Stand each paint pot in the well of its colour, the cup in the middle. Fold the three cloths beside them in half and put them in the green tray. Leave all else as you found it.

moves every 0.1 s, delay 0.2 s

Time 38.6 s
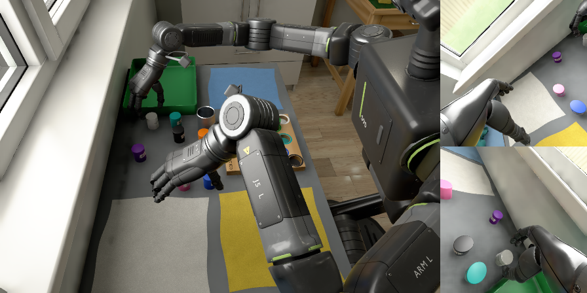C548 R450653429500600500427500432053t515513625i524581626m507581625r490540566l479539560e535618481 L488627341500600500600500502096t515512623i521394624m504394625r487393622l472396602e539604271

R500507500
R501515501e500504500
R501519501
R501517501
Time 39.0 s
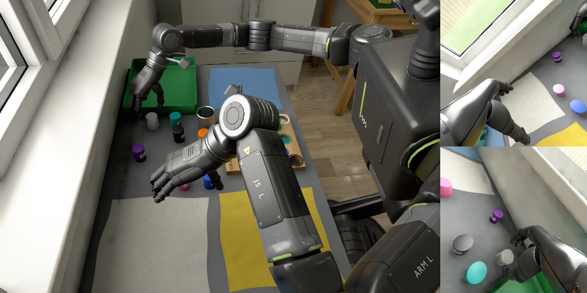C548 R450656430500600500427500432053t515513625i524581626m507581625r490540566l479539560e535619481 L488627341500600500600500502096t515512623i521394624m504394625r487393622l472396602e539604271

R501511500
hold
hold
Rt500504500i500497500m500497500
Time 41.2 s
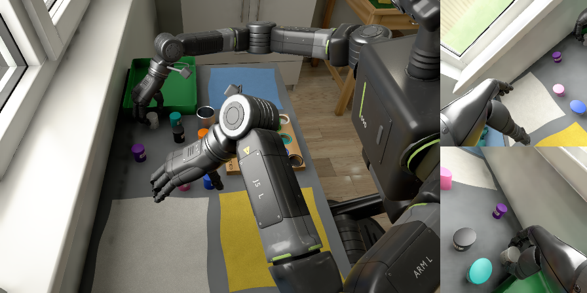C548 R450662430500600500427500432028t515524624i524566626m506567625r491540562l479540555e536621481 L488627341500600500600500502096t515512623i521394624m504394625r487393622l472396602e539604271

R502497500m500495498r500501497l500501498
R502491500t502513497l500501498
R503484500i499492498r499501498
R503478500r499501499l500501499
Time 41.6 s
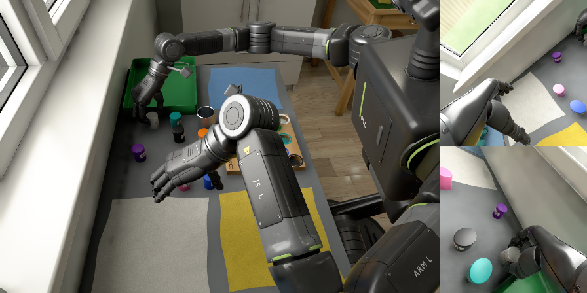C548 R450660430500600500427500432027t515524625i524566625m506567625r491541558l479540552e536620481 L488627341500600500600500502096t515512623i521394624m504394625r487393622l472396602e539604271

R505476500
R507473499500498500500
R511473499501495500500t501514497r500502499
R518476500500491500500
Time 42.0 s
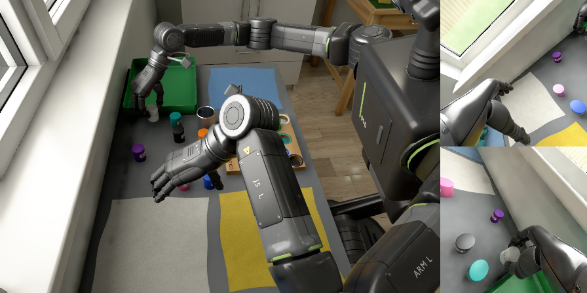C548 R452651430500600500427500432027t515524624i524566626m506567625r490541557l478541551e536617482 L488627341500600500600500502096t515512623i521394624m504394625r487393622l472396602e539604271

R526482500500488500500t501515496m500495498
R534488501500486499500i499491498e513497516
R538491501500485499500e515498517
R540491501500484500500e516499517
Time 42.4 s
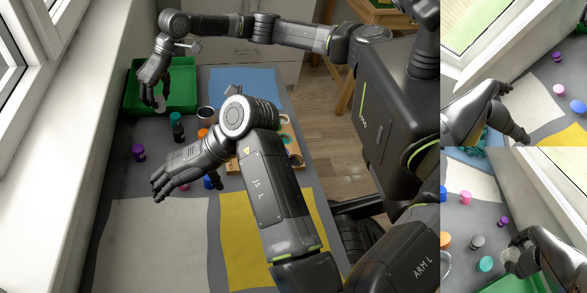C548 R461644430500600500439500421027t515525624i524566626m506567625r490543556l478541551e540615487 L488627341500600500600500502096t515512623i521394624m504394625r487393622l472396602e539604271

R541492500500483500500
R542492500500483499500
R543492500500482499500
R545493500500482499500
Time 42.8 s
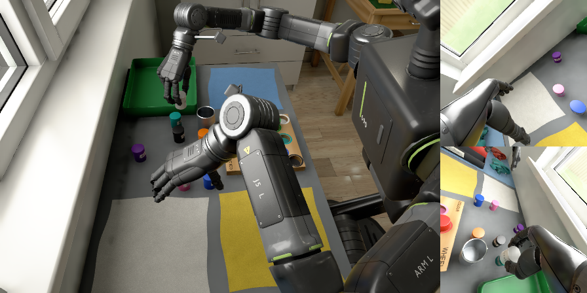C548 R476641431499600500456500410027t515525624i524566626m506567625r490543556l478541551e545614493 L488627341500600500600500502096t515512623i521394624m504394625r487393622l472396602e540604271

R547495500500481499500
R547498500499481499500
R546501500499481499500e518499513
R547503501500481499500
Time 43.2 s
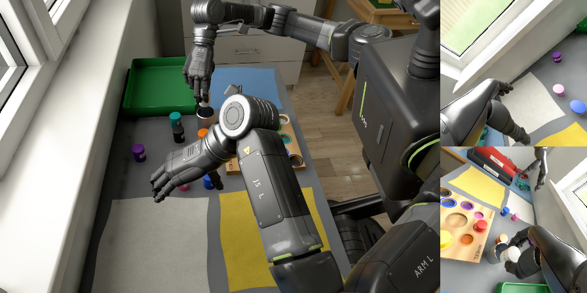C548 R497639431499600500484500401027t515525624i524566626m506567625r490543556l478541551e554615500 L488627341500600500600500502096t515512623i521394624m504394625r487393622l472396602e540604271

R546503501500482499500
R545503500500482499500
R545503501500482499500
R544503501500482500500
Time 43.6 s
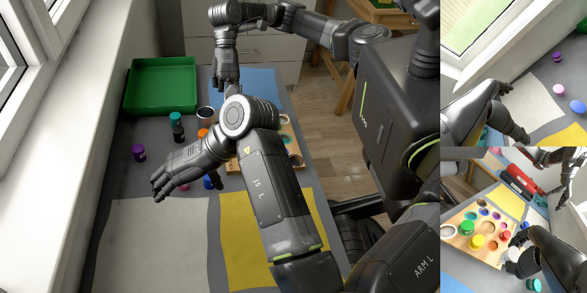C548 R515640431500600500511500401027t515525624i524566626m506567625r490543556l478541551e562615506 L488627341500600500600500502096t515512623i521394624m504394625r487393622l472396602e539604271

R543503500500483500500
R541503500500484499500
R538503500500485499500
R537502501500485499500
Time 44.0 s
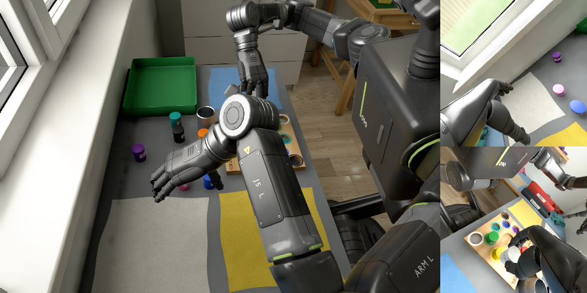C548 R533642432499600500535500406027t515525624i524566626m506567625r490543556l478541551e569614509 L488627341500600500600500502096t515512623i521394624m504394625r487393622l472396602e539604271

R535502501500486499500e511494505
R532504500500490499500
R528507500500494500500
R521513500500497500500
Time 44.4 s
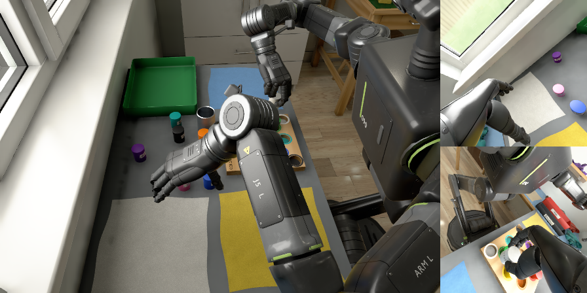C548 R547644432500600500552500414027t515525624i524566626m506567625r490543556l478541551e575612512 L488627341500600500600500502096t515512623i521394624m504394625r487393622l472396602e539605271

R513518500
R506519500
R502517499
R501510499
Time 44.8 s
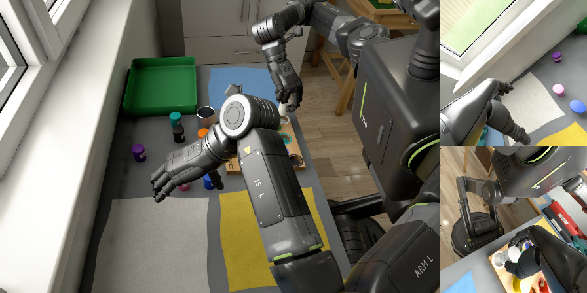C548 R553651432500600500554500416027t515525624i524566626m506567625r490543556l478541551e580612513 L488627341500600500600500502096t515512623i521394624m504394625r487393622l472396602e539604271

hold
hold
hold
R501501501
R501503503
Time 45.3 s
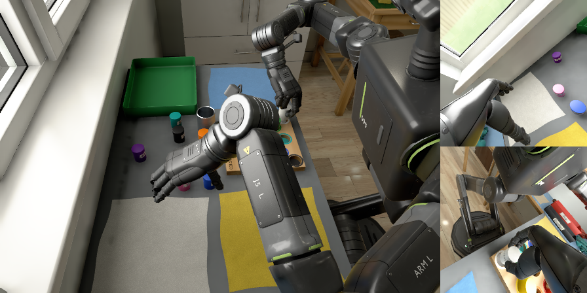C548 R553654432500600500554500416027t515525624i524566626m506567625r490543556l478541551e580613513 L488627341500600500600500502096t515512623i521394624m504394625r487393622l472396602e539604271

R501505502
R501506500
R500507499
R500506499
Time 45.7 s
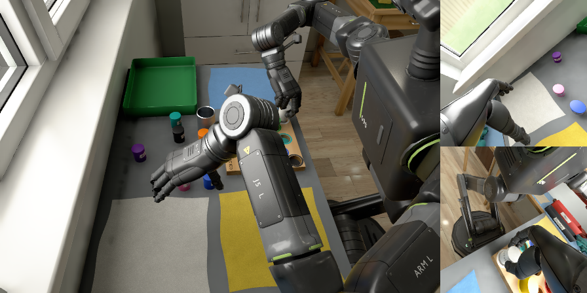C548 R554655433500600500554500416027t515525624i524566626m506567625r490543556l478541551e582613513 L488627341500600500600500502096t515512623i521394624m504394625r487393622l472396602e539604271

R501506500
R501505500
R501504500
R501502499
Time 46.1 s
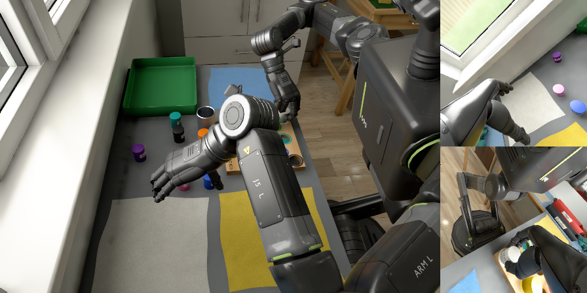C548 R553659433500600500554500416027t515525624i524566626m506567625r490543556l478541551e582613513 L488627341500600500600500502096t515512623i521394624m504394625r487393622l472396602e539604271

R501501499
hold
hold
Rt502511498i498493498m500496499
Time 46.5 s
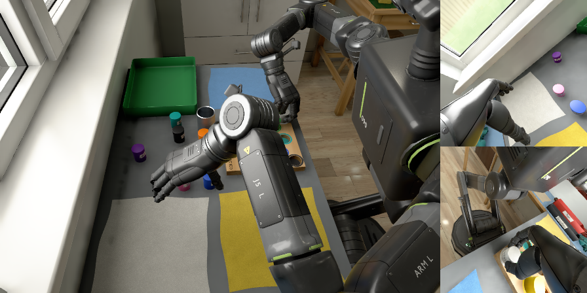C548 R553660433500600500554500416027t515525624i524566626m506567625r490543556l478541551e582613513 L488627341500600500600500502096t515512623i521394624m504394625r487393622l472396602e539604271

Rt501504500i499498500m500499500
Rt500499500i500501500m500501500
Rt500499500i501501500
Rt500499500i500502500m500502500
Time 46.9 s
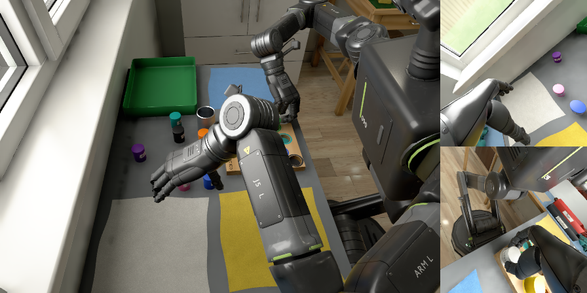C548 R553660433500600500554500416030t514523625i524567626m506568625r490543556l478541551e582613513 L488627341500600500600500502096t515512623i521394624m504394625r487393622l472396602e539604271

Rt500498500i500503500m500503500
Rt500495500i500507500m500506500r500499501l500499501
Rt500493499i500510499m500507500r500499502l500499504
Rt501495500i500507500r500498506l500499503
Rt501498500r500499504l501499506
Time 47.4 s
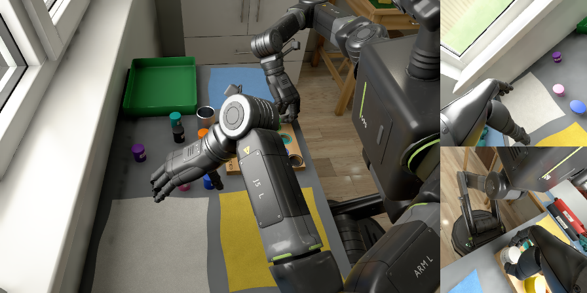C548 R553660433500600500554500416035t514521625i524570626m506572625r490543556l478541551e582613513 L488627341500600500600500502096t515512623i521394624m504394625r487393622l472396602e539604271

R501498500r500497504
R501492500i499500500r500498503l501499504
R501486499r500499503l500500502
R500481499l500500501
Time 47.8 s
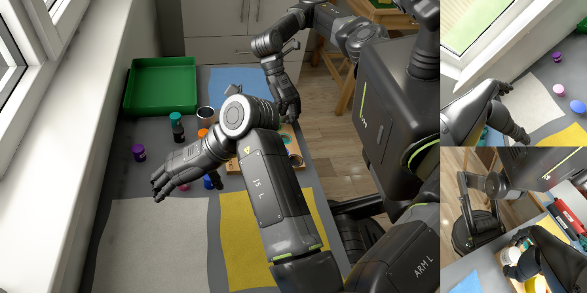C548 R553660433500600500554500416046t515516624i524577626m506577625r490540562l479539558e582613513 L488627341500600500600500502096t515512623i521394624m504394625r487393622l472396602e539604271

R501479499m500501501
R499476500500502500500r500501501
R497475500500506500500r500501501
R490477499500510500500r500501501
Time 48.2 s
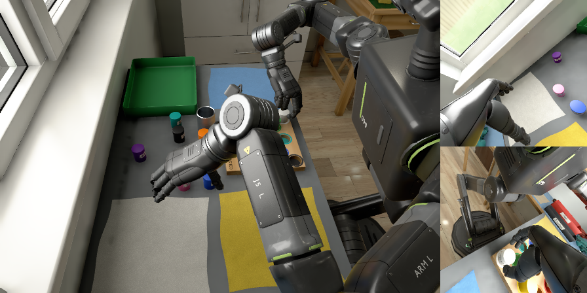C548 R553653433500600500554500416046t515516624i523577626m506577625r490539564l479539559e581612513 L488627341500600500600500502096t515512623i521394624m504394625r487393622l472396602e539604271

R482481499500512499500t500498500i500502500m500502500
R473488498500514500500t500496500i500504500m500504500
R468495498500516500500
R466499498500517500500e489502496
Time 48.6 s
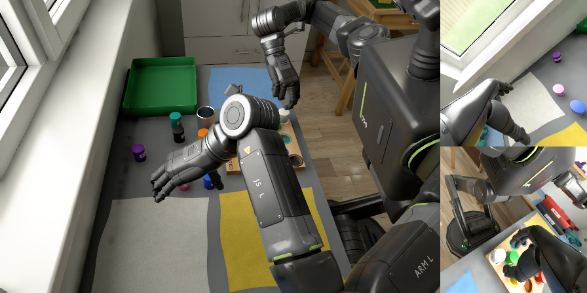C548 R548643433500600500541500409048t515515624i523578626m506579626r490540566l479539559e579611513 L488627341500600500600500502096t515512623i521394624m504394625r487393622l472396602e539604271

R465499498500517500500e488501496
R464499498500517501500
R462500498500518501500
R461499498500518501500
